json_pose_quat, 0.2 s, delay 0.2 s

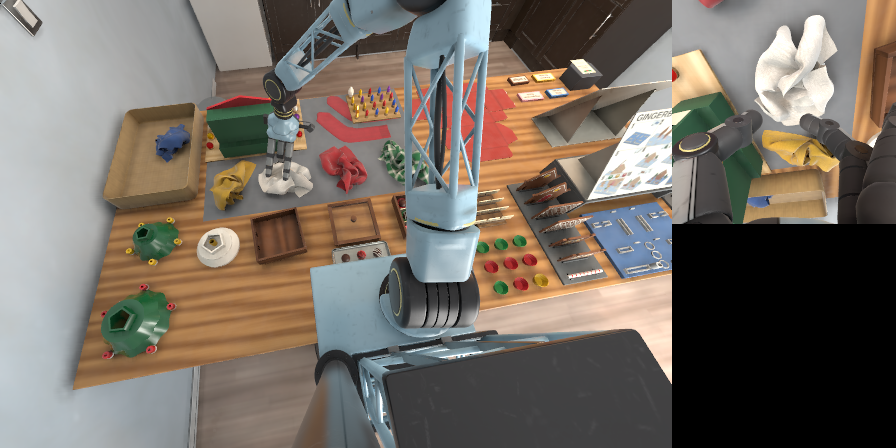R 671 287 940, 4 17 -98, -96 27 1, 45, tips 0 -38 176, 30 122 160, 0 29 177, -30 121 160. Base. Camera 0 194 1655, 43 -7 -90, -15 -99 0
{"arm": {"position": [0.671, 0.287, 0.940], "rotation": [0.067, -0.602, 0.794, 0.057], "gripper": 0.045, "thumb": [0.000, -0.038, 0.176], "index": [0.030, 0.122, 0.160], "middle": [0.000, 0.029, 0.177], "ring": [-0.030, 0.121, 0.160]}, "base": [0.000, 0.000, 0.000]}

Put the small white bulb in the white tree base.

{"arm": {"position": [0.762, 0.204, 0.941], "rotation": [0.119, -0.436, 0.890, 0.062], "gripper": 0.035, "thumb": [0.000, -0.035, 0.176], "index": [0.030, 0.124, 0.157], "middle": [0.000, 0.033, 0.179], "ring": [-0.030, 0.124, 0.157]}}
